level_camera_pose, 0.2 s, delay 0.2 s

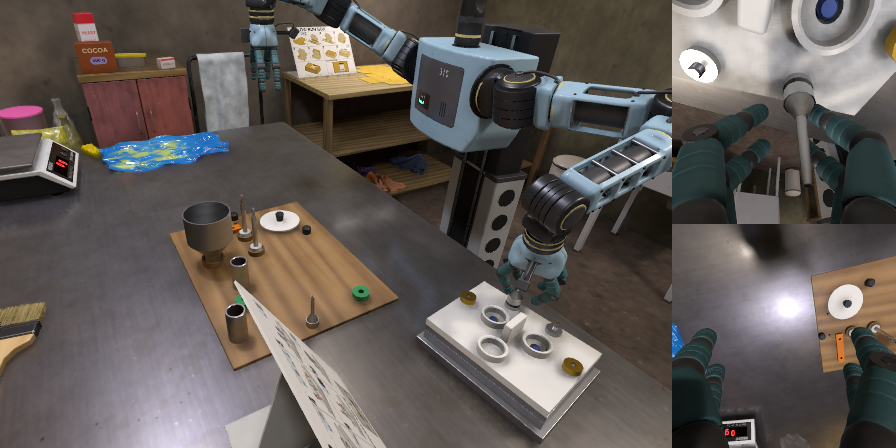R -174 245 1086, 0 100 0, 34 0 -94, 112, tips 19 -66 131, 19 66 131, -19 66 131, -19 -66 131. L 372 481 573, 21 94 27, -80 0 60, 31, tips 19 26 132, 19 -21 131, -19 -21 131, -19 21 131. Base. Camera 578, 2 53 85, 100 -4 0
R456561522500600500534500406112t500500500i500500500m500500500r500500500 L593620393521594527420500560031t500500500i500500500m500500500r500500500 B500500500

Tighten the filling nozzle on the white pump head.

R457561521500600500534500406112 L586621394521594527420500560025t500495499
